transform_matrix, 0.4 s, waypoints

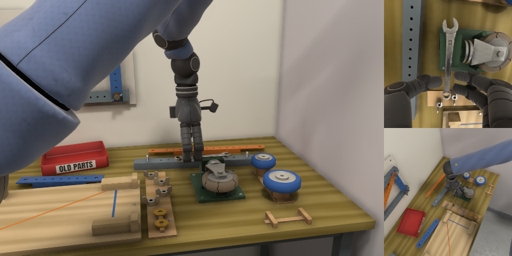R 526 -665 66, -8 -1 -100, -98 16 8, 21, tips 0 -22 158, 15 21 160, -15 21 160. Base. Camera -316 -415 434, 91 -28 -30, -30 -96 -2
matrix: -0.154 -0.985 -0.080 0.526 -0.988 0.155 -0.009 -0.665 0.021 0.077 -0.997 0.066; gripper: 0.021; thumb: 0.000 -0.022 0.158; index: 0.015 0.021 0.160; middle: -0.015 0.021 0.160
base: 0.000 0.000 0.000

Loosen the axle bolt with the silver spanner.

matrix: -0.142 -0.989 -0.046 0.526 -0.990 0.142 0.005 -0.664 0.002 0.046 -0.999 0.060; gripper: 0.020; thumb: 0.000 -0.022 0.159
